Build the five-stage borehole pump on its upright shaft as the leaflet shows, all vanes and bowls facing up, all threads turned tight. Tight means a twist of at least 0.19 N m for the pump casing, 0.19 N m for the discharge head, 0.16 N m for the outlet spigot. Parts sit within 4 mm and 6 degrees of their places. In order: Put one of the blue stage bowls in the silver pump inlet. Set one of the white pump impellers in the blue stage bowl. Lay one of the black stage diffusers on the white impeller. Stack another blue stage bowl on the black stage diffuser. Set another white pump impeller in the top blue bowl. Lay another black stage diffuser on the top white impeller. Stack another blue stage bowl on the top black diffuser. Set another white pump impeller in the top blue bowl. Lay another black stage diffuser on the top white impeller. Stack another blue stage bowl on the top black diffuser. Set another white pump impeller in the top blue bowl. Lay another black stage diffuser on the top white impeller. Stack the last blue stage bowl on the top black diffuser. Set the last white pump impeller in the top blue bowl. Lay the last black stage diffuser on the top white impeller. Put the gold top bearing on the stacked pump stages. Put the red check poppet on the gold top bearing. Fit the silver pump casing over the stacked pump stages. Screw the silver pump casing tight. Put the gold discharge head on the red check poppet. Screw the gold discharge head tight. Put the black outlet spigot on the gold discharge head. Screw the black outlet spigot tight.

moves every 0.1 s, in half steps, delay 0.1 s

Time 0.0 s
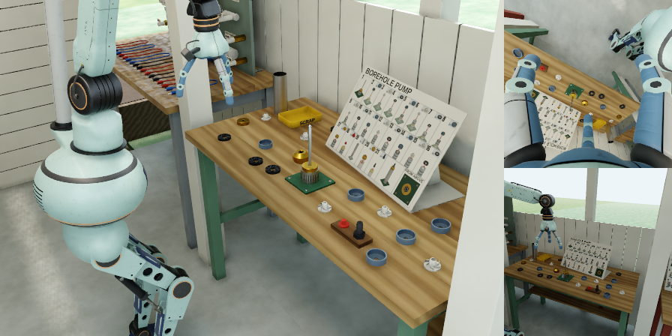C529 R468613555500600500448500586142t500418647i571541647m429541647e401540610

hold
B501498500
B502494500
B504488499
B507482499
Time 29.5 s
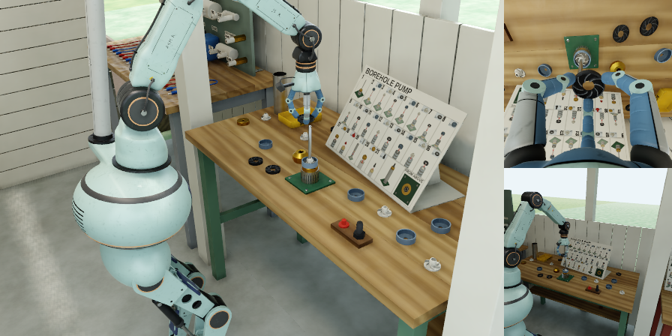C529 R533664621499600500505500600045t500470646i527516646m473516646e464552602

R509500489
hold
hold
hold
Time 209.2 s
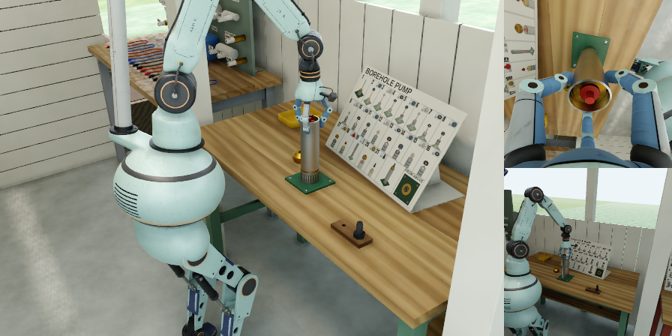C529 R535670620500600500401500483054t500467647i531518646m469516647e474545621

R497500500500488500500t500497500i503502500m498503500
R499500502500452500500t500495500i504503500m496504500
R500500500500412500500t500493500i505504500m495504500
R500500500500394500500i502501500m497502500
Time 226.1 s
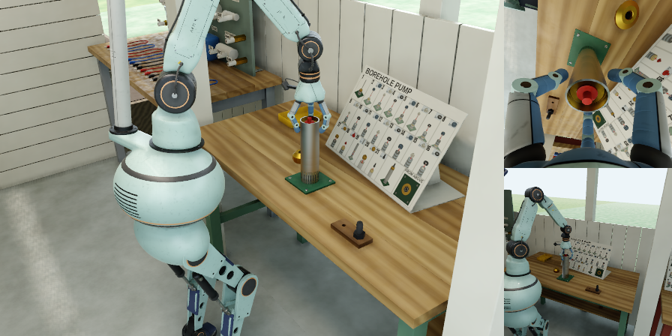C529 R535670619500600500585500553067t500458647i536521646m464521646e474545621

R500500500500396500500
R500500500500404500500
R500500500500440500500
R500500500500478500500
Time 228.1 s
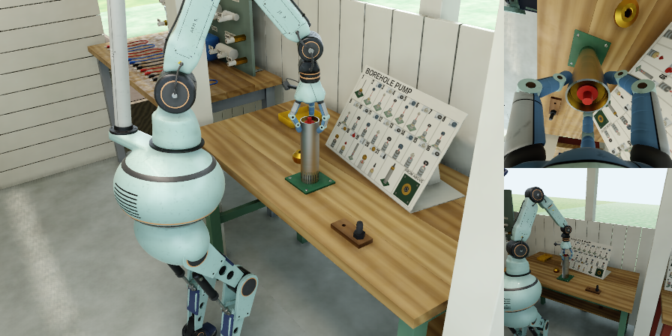C529 R535671619500600500597500523053t500465646i530518646m471517646e475545621

R499500502500596500500
R500500503500598500500
R500500503500598500500
R500500503500594500500t500519494i477489491m519484491
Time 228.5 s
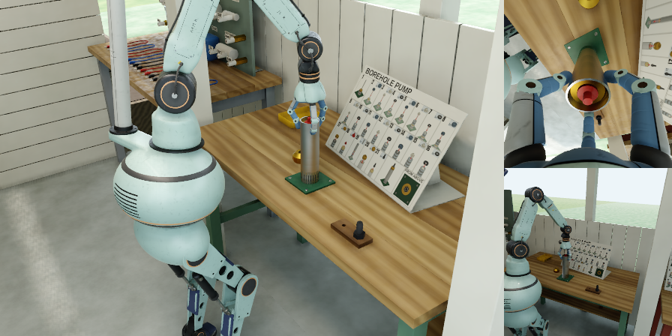C529 R535671619500600500588500452053t500465646i531516646m472519646e474545621

R500498500500560500500i475495492m516478491
R500498500500524500500i473501492m512470491
Rt500519493i474505492m511467490
Ri474507493m510465490
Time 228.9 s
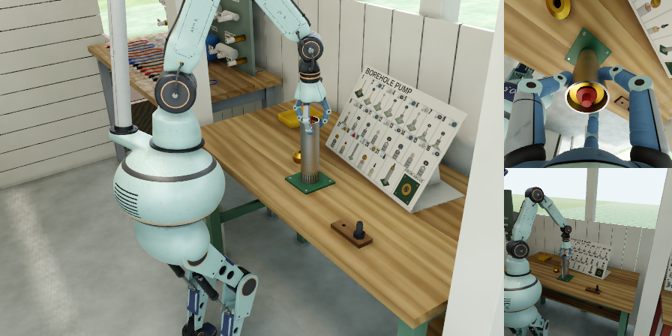C529 R535671620500600500559500419052t500466646i531507645m477527645e475545621

Rt500515495i481503495m509473493
Rt500505499i494500499m505493499
R497496498t500499500i501499500m500501500
R497490498t500497500i503501500m497502500
R497482498500500500500t500495500i503502500m495502500
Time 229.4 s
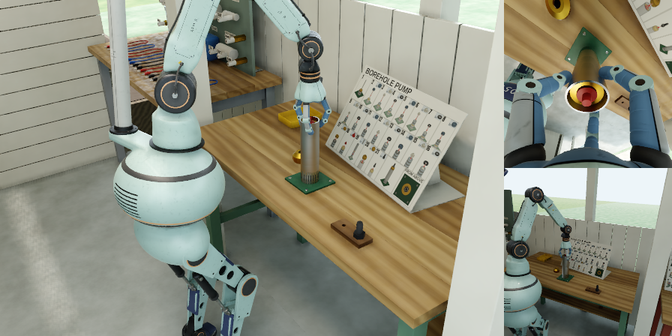C529 R535670620500600500559500419056t500464647i533507646m476529646e474545621

R498472499500490500500t500484500i514512500m484505500
R500464500500480500500t500487500i514517500m483499501
R500454503500472500500i509515501m487497501
R498448509500466500500t500498500i501508500m493495500
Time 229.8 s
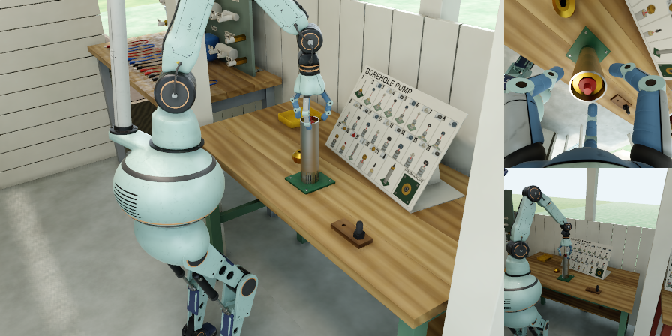C529 R535664620500600500566500425083t500450647i545520646m461530647e470543621

R497452520500464500500m497497500
R495460535500464500500i498500500m498498500
R496476547502464501500
R495490555502464501500
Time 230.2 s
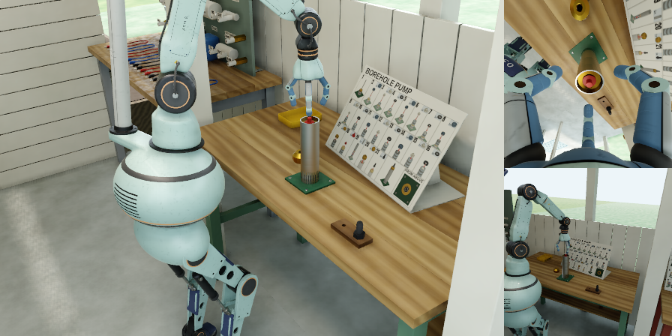C529 R534654625501600500584499445086t500449647i545525646m457526647e463541621

R496504556500464500500i499500500
R496512556500464500500
R495522552500464500500
R494530549500462500500
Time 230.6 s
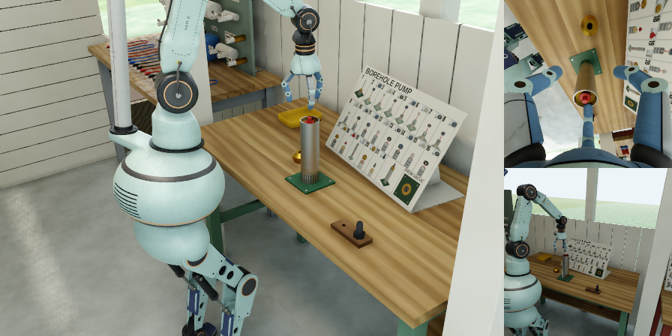C529 R533655637500600500595500470085t500449647i544525646m456526647e463541624

R496536543502464501500
R496542537502464501500
R498546532501464498500
R498550529501464498500
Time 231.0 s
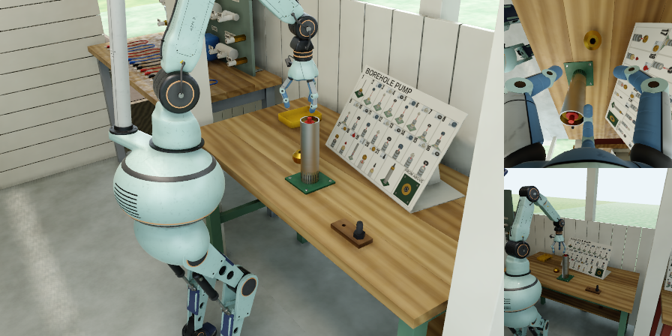C529 R532664646500600500600500497085t500449647i544525646m456526647e468543627

R497552523500464500500
R498554519500464500500
R499554514502464501500
R498554512503464500500
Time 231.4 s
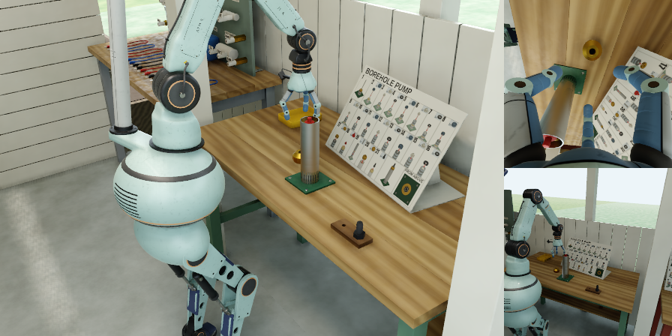C529 R532677651500600500596501528085t500449647i544525646m456526647e478549633

R498554512501466498500
R498554512500466500500
R500556510500464500500
R500556510501464498500
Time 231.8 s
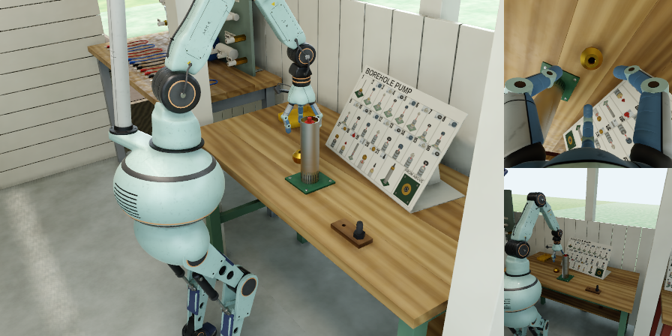C529 R532687653499600500587500549085t500449647i544525646m456526647e483552636

R500556510501464498500
R500554510500464500500
R500546510500464500500
R499538507501464498500
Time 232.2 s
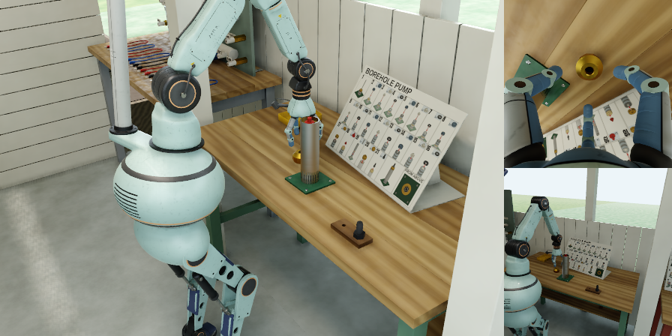C529 R531699655499600500570501571085t500449647i544525646m456526647e491559640

R499524504501470498500
R499514502500476500500
R499506502500486500500
hold
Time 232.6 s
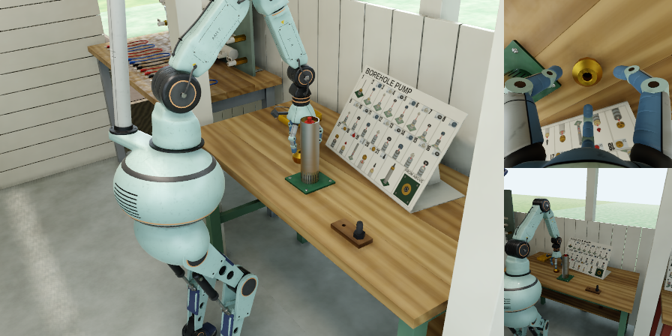C529 R531704656500600500554500584085t500449647i544525646m456526647e495563642

R500500500
hold
R500504500t500505500i495498500m504497500
R498522499
R498540499t500505500i496497500m504497500
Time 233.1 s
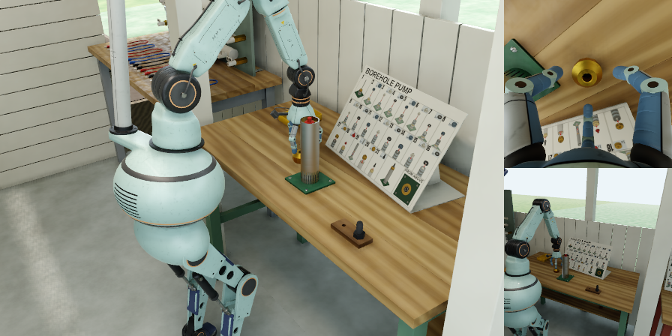C529 R531705656500600500554500584081t500451647i542524646m458524647e495563643

R500548497t500505500i496497500m504498500
R500544497t500505500i496497500m504498500
R500530500t500505500i496498500m505498500
R500518500t500505500i496498500m505497500
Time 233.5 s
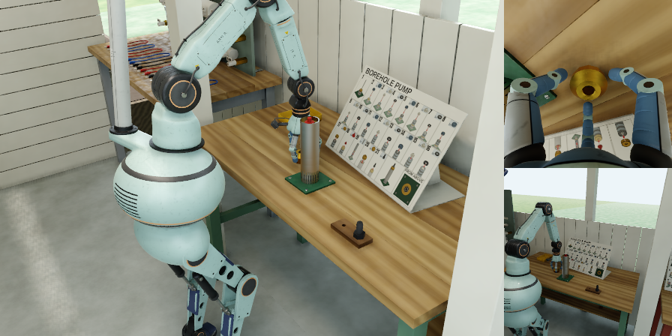C529 R531715656500600500554500584068t500458647i537521646m463521647e501571645

Rt500505500i496498500m505497500
R500502500t500505500i496498500m505497500
Rt500505500i496498500m505497500
Rt500505500i496498500m505497500
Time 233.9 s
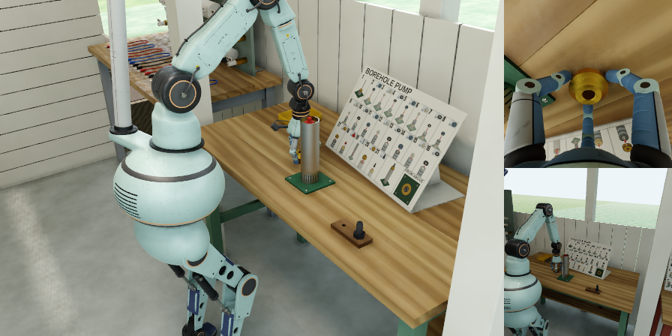C529 R531716656500600500554500584058t500463647i533519646m468519647e501572646

Rt500501500i499500500m501499500
Rt500505499i494497499m506496498
Rt500510497i488493497m512493496
Rt500514496i484490495m517490494
Rt500513496m516491494
Ri485491495
R500498500
R500496500
R500494500
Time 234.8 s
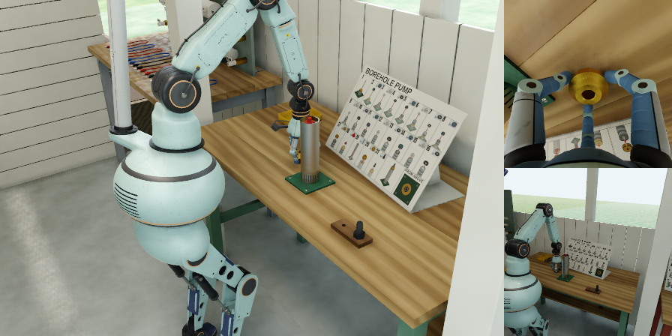C529 R531716656500600500554500584054t500465647i531518647m470517646e501572646

R500490500
R500484500
R500474500500490500500
R498462499500478500500
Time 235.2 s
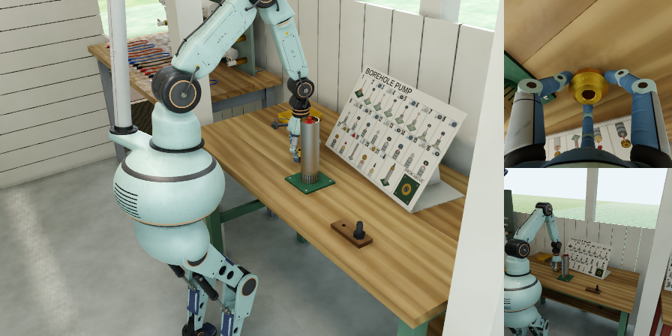C529 R531712656500600500551500586054t500465647i531518647m470517646e500569645

R500450497500470500500
R501442493500466500500
R500440490500462500500
R499440492500462500500
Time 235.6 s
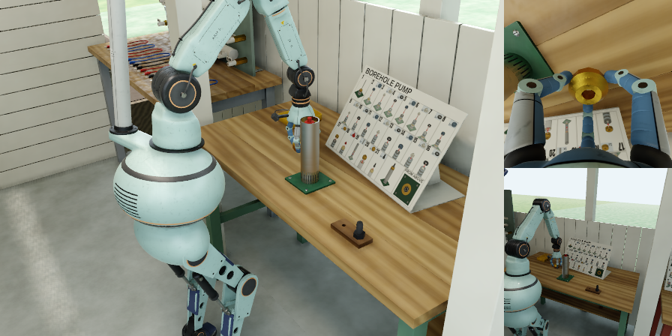C529 R531702655500600501532500595054t500465647i531518647m470517646e495563642

R501438493498464499500
R500438490498464499500
R500440490499464502500
R502438488499462502500
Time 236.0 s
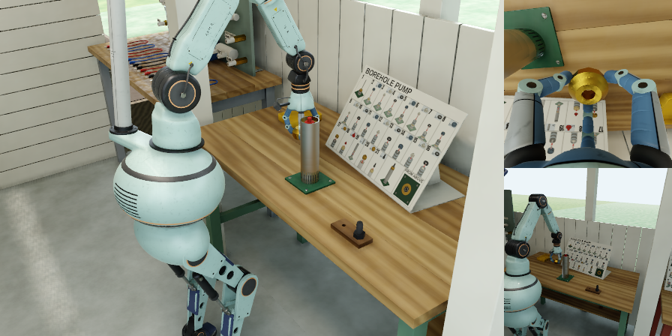C529 R531690653501600500504500600054t500465647i531518647m470517646e486555637

R500440490500462500500
R500440490500462500500
R502440488500464500500
R503440487500464500500
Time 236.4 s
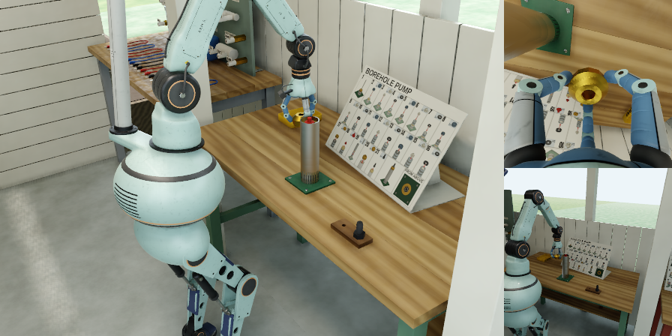C529 R531675650500600500473500596054t500465647i531518647m470517646e476548632

R502440484500462500500
R502442478499462502500
R502446471499464502500
R503452464500464500500
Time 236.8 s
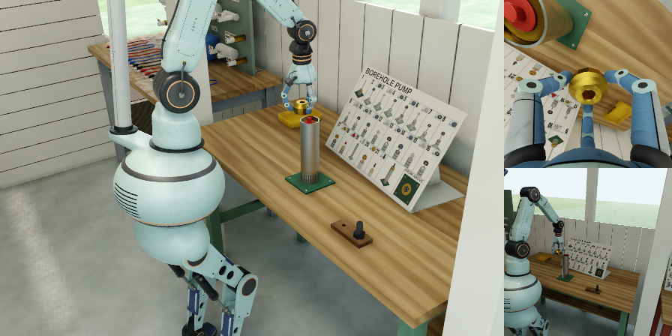C529 R532663646500600500447500585054t500465647i531518647m470517646e469543627

R504456457500462500500
R504464453500462500500
R507474447498464499500
R508480442498462499500
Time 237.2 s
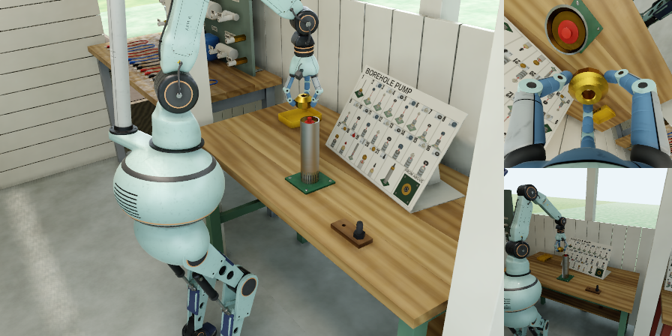C529 R533656637500600501428500569054t500465647i531518647m470517646e464542624

R506488444500464500500
R506494444499464502500
R504500450497462500500
R504500460498462499500
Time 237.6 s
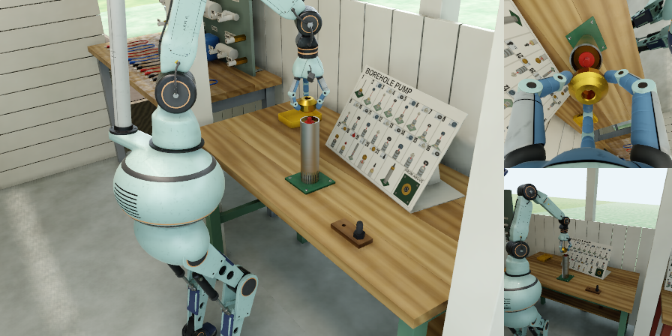C529 R534654623500600500410500544054t500465647i531518647m470517646e464541621

R503500474498468499500
R501500486500476500500
R501500493500486500500
hold
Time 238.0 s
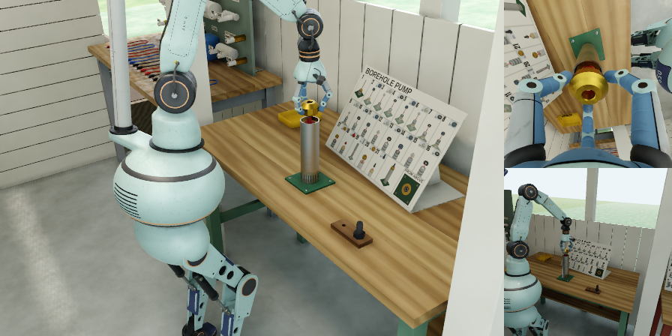C529 R535655620500600501404500527054t500465647i531518647m470517646e464541621

hold
hold
R499506502i485490494m515492495
R499514502
R499518502
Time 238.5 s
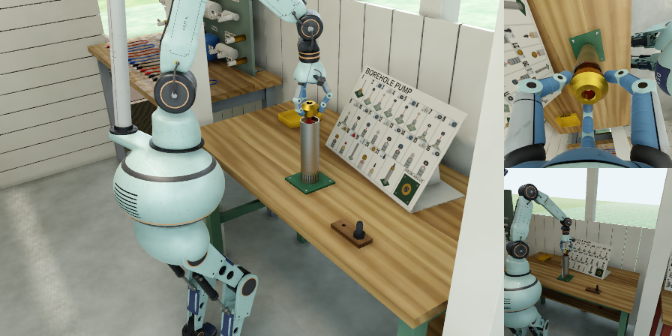C529 R534656620500600500403500526054t500465647i531518647m470517646e464541621

R500518500
R500514500
R502510501
R500508500
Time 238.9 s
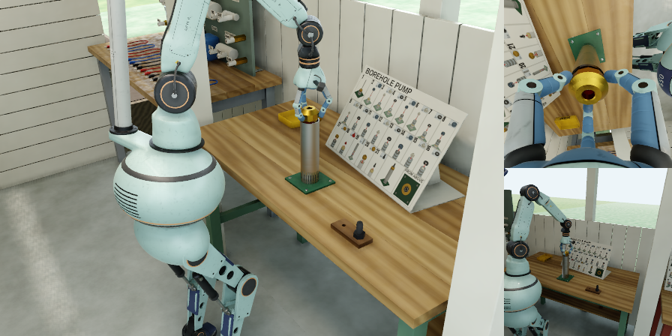C529 R535660620500600500404500526054t500465647i531518646m470517646e467542621

R500508500
R500506500
hold
R499502502
hold
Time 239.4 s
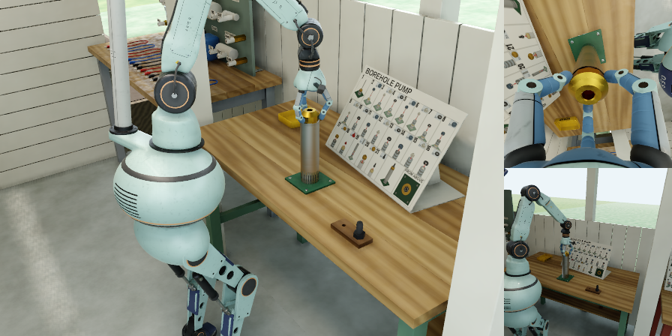C529 R535661620500600500404500526054t500465647i532517646m470517646e468542621

hold
R499502502500544500500
R500502500500588500500i485492495m513492495
R498502499502604501500
R497502500502604501500
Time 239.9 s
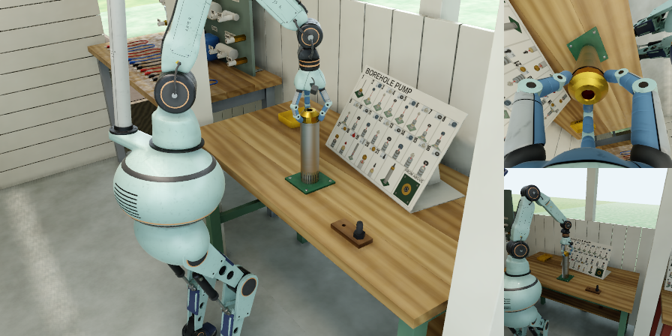C529 R535661620500600500416500555054t500465647i532517646m471517646e468542621

R499502502500606500500
R499502502500604500500t500512497i487492496m513493496
R499500502502604501500
R499500502502604501500
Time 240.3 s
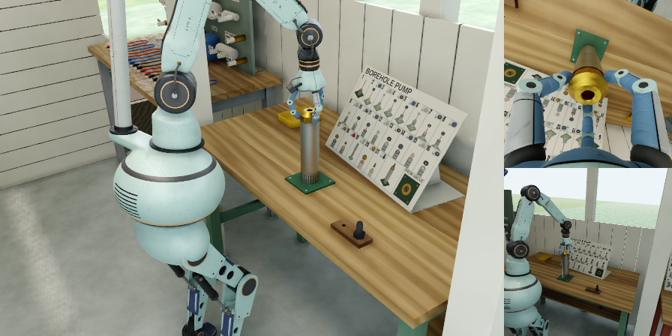C529 R535662619501600500479501598054t500465647i531517646m470517646e468542621

R499502502502606501500
R499502502502604501500
R499500502502604501500
R499500502500604500500
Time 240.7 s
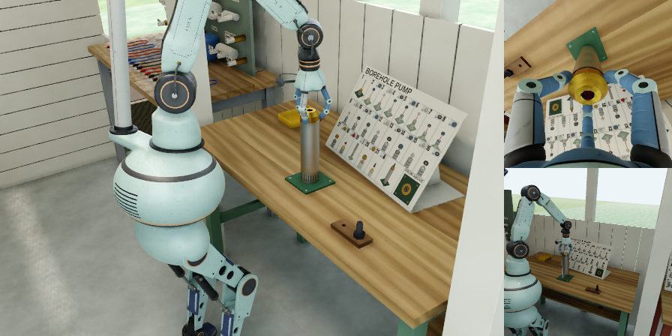C529 R535662619500600500554500584054t500465647i531517646m470517646e468542621

R498500503500604500500
R498500503500602500500
R499500502502604501500
R500500503503606500500
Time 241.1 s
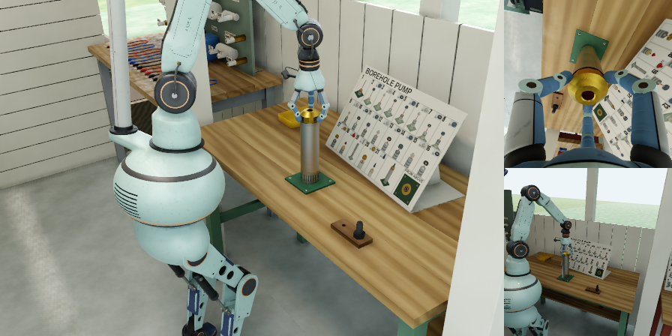C529 R535662619500600499597500523054t500465647i531518646m469517647e468542621

R500500503500604500500
R500500503500604500500
R500500503500604500500
R500500503500604500500
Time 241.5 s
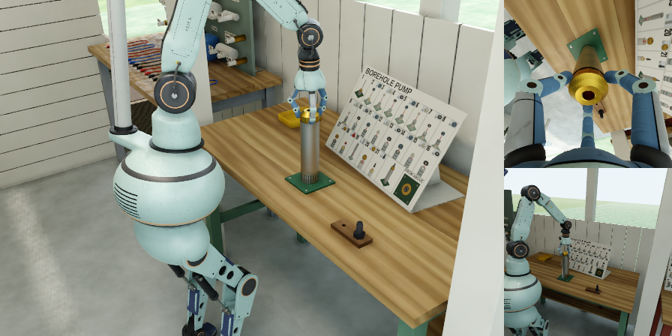C529 R534662619500600500585500447054t500466647i531518646m469517647e468542621

R500500503500604500500
R502500501501606498500
R502500501501604498500
R500500500500602500500
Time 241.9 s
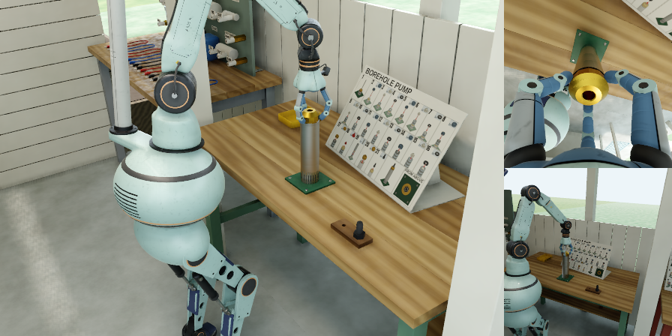C529 R535662620500600500523500403054t500466647i531518646m470518647e468542621

R500500500500604500500
R500500500500606500500
R500500500500604500500
R500500500502604501500
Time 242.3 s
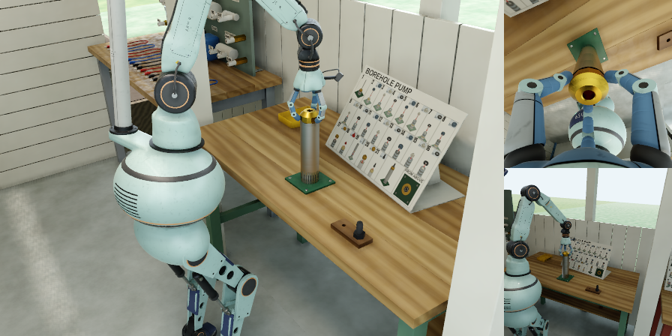C529 R535662620500600500449500414054t500466647i531518646m470518647e468542621

R499500502502604501500
R499500502500598500500
R500500500500562500500
hold
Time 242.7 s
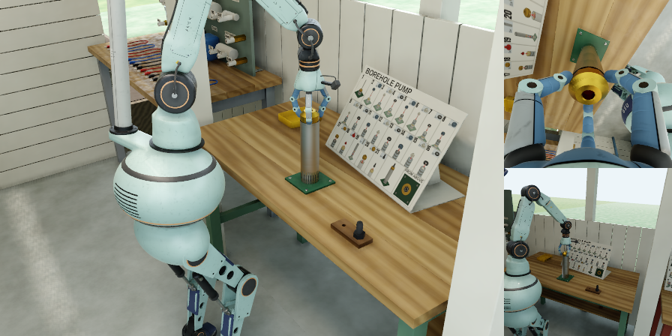C529 R535662620500600500402500479054t500465647i532518646m470517647e468542621

hold
hold
R500502500500498500500t500506498i493496498m507496498
R500502500500496500500t500499500i500499500m501500500
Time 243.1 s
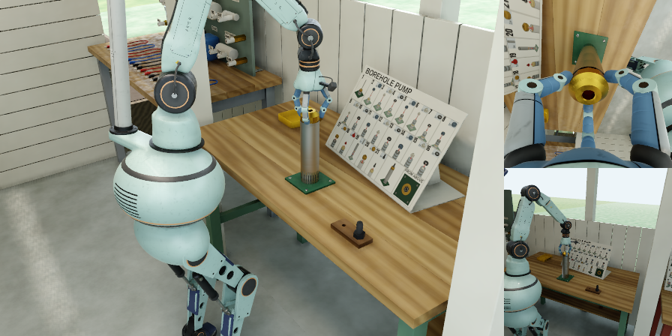C529 R535662620500600500402500482054t500465647i532518646m470517647e468542621

R500500500500494500500t500498500i502501500m498501500
R500502500500486500500t500496500i504502500m496502500
R500502500500452500500t500494500i505503500m495503500
R500500500500414500500i503502500
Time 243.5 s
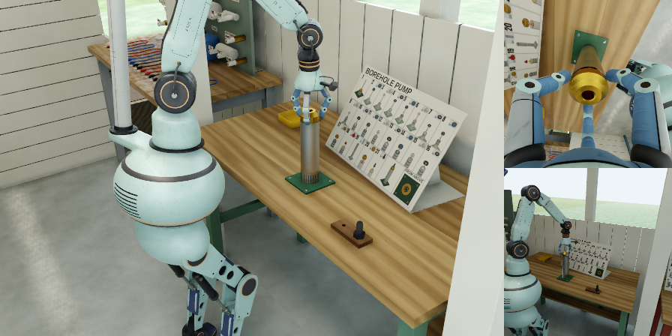C529 R535662620500600500406500465063t500461647i535520646m466519647e468542621

R501498498500394500500t500498500i501501500
R501500498500388500500
R500500500500390500500
R500500500501390498500
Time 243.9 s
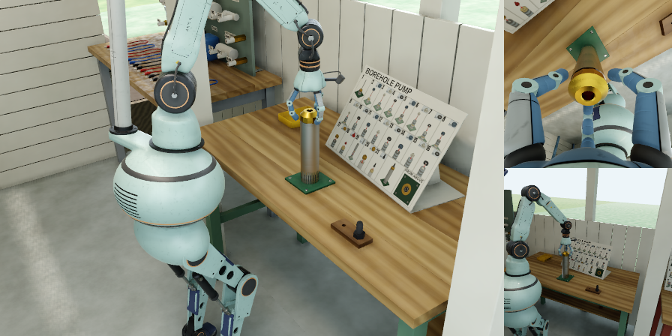C529 R535662619500600500451500413067t500458647i536521646m464521647e469543621

R500500500501390498500
R498500499498388499500
R500500500498392499500
R500500500500392500500
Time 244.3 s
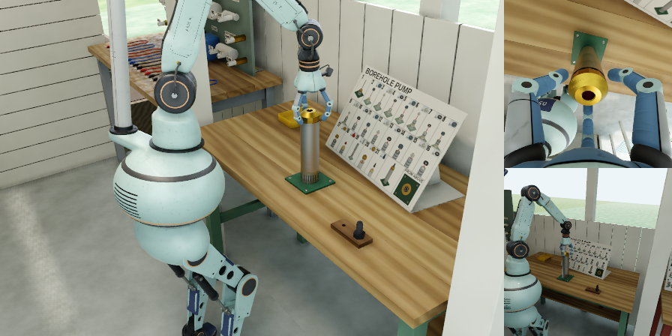C529 R535662619500600500531500405067t500459647i536521646m464521647e468542621

R500500500500392500500
R500500500500390500500
R500500500500392500500
R500500500500388500500
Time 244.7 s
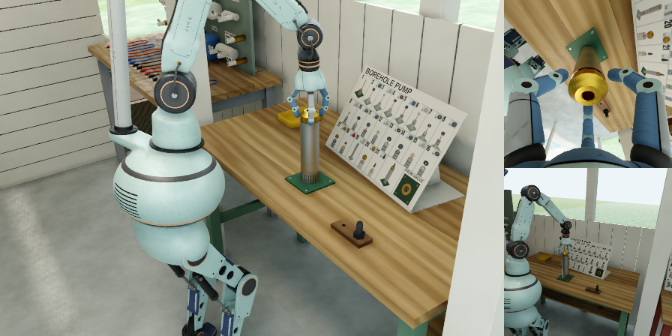C529 R535662619500600500591500458067t500459647i536521646m464521647e468542621

R500500500500392500500
R500500500500392500500
R500500500500388500500
R500500500500388500500
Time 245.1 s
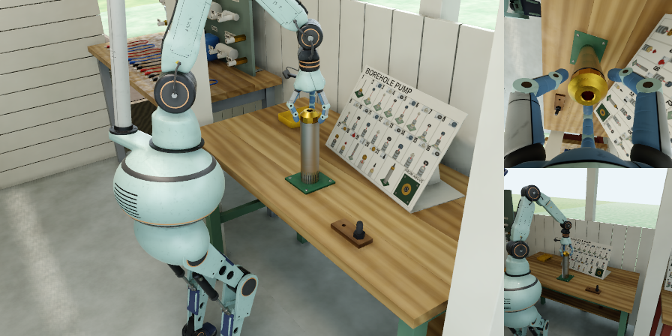C529 R535662619500600500593500537067t500459647i536521646m464521647e468542621

R500500500498390499500
R500500500498390499500
R500500500500390500500
R500500500500390500500
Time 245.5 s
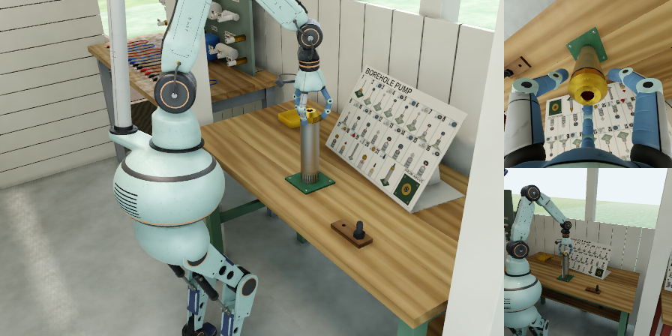C529 R535662619500600500536500593067t500459647i536521646m464521647e468542621

R500500500500390500500
R500500500500390500500
R500500500500390500500
R500500500498390499500
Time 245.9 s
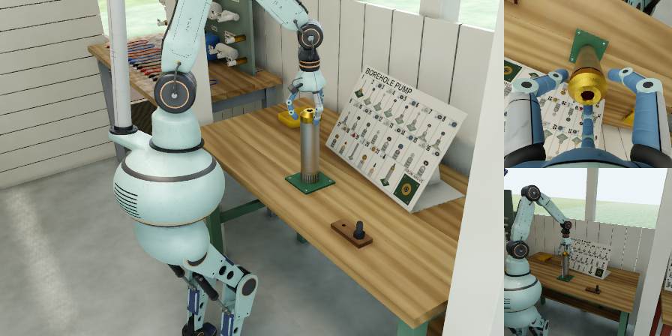C529 R535662619500600500456500590067t500459647i536521646m464521647e469542621

R500500500500392497500
R500500500501398498500
R500500500500438500500
R500500500500476500500
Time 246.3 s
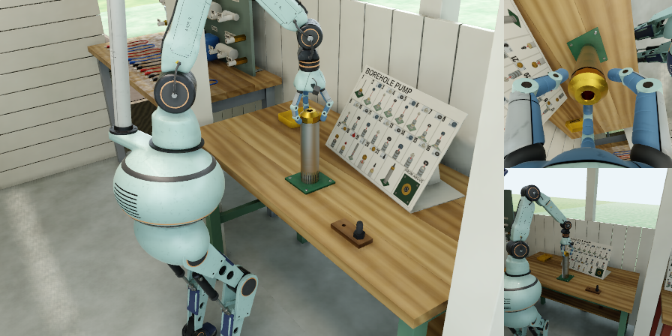C529 R535662619500600500405500533067t500459647i536521646m464521647e468542621

hold
hold
R500500500500504500500t500505500i496498501m504497500
R500500500500506500500
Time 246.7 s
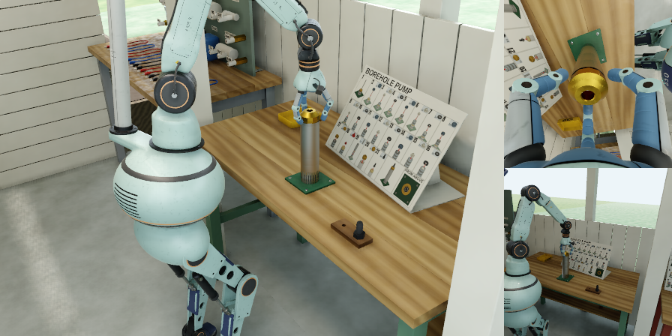C529 R535662619500600500405500531067t500459647i536521646m464521647e468542621

R500500500500506500500t500506500i496498500m504497500
R500500500500506500500t500506500i495497500m505498500
Rt500501500i495497500m505498500
R500500500500512500500t500502499i498499499m502499499
